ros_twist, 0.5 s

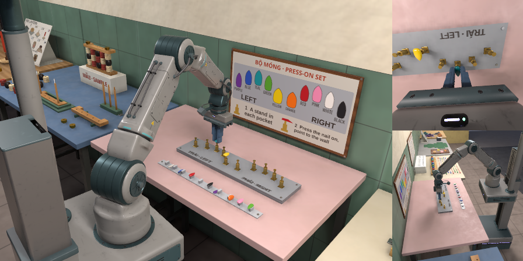R 598 224 891, 0 0 -100, -13 99 0, 13. Base. Camera -279 -731 1581, 56 69 -45, 78 -63 1

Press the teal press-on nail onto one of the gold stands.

twist: {linear: {x: 0.000, y: 0.001, z: -0.024}, angular: {x: -0.01, y: 0.00, z: 0.00}}
gripper: {position: 0.000}
cmd_vel: {linear: {x: 0.000, y: 0.000}, angular: {z: 0.000}}
